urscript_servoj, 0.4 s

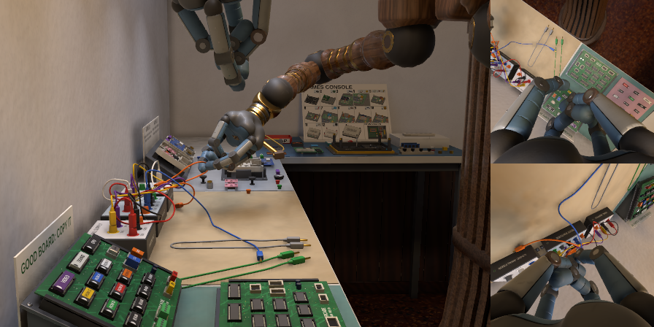R joints 77 83 -111 143 30 -42 52, 586 -159 127, 64 48 -60, 48 36 80, 0, tips 0 21 147, -2 1 164, 0 -24 107, -13 2 177. L joints 73 103 -75 104 129 -101 25, 540 366 363, -23 -30 -93, -96 25 15, 0, tips 0 -20 151, 20 0 179, 0 24 108, -20 0 179. Torso joints 300. Base. Camera 581 1174 383, -6 -98 -18, -100 6 0
servoj([1.3396, 1.4500, -1.9312, 2.5021, 0.5151, -0.7369, 0.9053]) # right
rq_move(255) # right
set_thumb([0.000, 0.021, 0.147]) # right
set_index([-0.002, 0.001, 0.164]) # right
set_middle([0.000, -0.024, 0.107]) # right
set_ring([-0.013, 0.002, 0.177]) # right
servoj([1.2775, 1.7938, -1.3059, 1.8206, 2.2450, -1.7658, 0.4447]) # left
rq_move(255) # left
set_thumb([0.000, -0.020, 0.151]) # left
set_index([0.020, 0.000, 0.179]) # left
set_middle([0.000, 0.024, 0.108]) # left
set_ring([-0.020, 0.000, 0.179]) # left
set_torso([0.300])
set_base([0.000, 0.000, 0.0000])

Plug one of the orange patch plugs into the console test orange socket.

servoj([1.3522, 1.5565, -1.9591, 2.5118, 0.6233, -0.6741, 0.8574]) # right
set_thumb([0.000, 0.026, 0.143]) # right
set_index([-0.018, 0.000, 0.150]) # right
set_middle([0.000, -0.026, 0.113]) # right
set_ring([0.002, 0.001, 0.167]) # right
servoj([1.2778, 1.7937, -1.3060, 1.8215, 2.2444, -1.7652, 0.4451]) # left
set_thumb([0.000, -0.026, 0.142]) # left
set_index([0.020, 0.000, 0.178]) # left
set_middle([0.000, 0.026, 0.113]) # left
set_ring([-0.020, 0.000, 0.178]) # left
set_base([0.000, 0.000, -0.0001])
